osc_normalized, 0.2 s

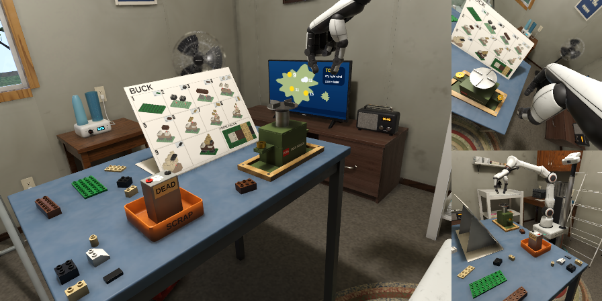R 567 -148 266, 1 0 -100, 100 -2 1, 22, tips 21 36 177, 22 98 178, 9 62 105, -14 57 94, -30 56 84. Base. Camera 70 690 398, 71 -60 -37, -67 -74 -9

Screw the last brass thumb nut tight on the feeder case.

done
